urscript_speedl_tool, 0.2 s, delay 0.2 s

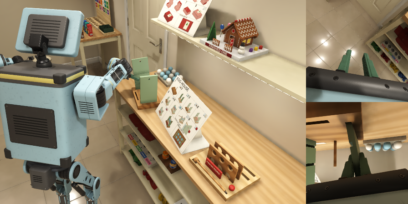R -108 883 1540, 86 50 11, -23 18 96, 14. L -793 844 1472, 33 81 48, 90 -12 -42, 30. Base. Camera 999, 1 58 81, 100 -1 0

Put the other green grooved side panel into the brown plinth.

speedl(in_tool([0.001, -0.026, 0.018, -0.18, 0.09, 0.18]), a=5) # right
rq_move(255) # right
speedl(in_tool([0.000, 0.000, 0.000, 0.00, 0.00, 0.00]), a=5) # left
rq_move(186) # left
set_base([0.000, 0.000, 0.00])
